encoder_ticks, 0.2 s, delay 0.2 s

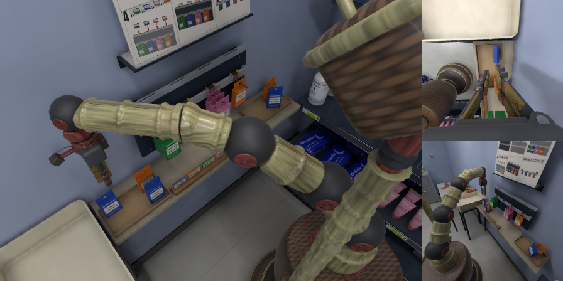R joints -62 37 10 46 1 86 127, 383 665 211, 0 2 -100, 91 42 1, 15. Torso joints 19. Base. Camera -162 466 935, 62 -16 -77, -29 -96 -3
1344,2468,2158,2574,2054,3024,3495,15,19,0,0,2048

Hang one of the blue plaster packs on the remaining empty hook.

1330,2552,2140,2509,2048,3030,3510,15,19,0,0,2048
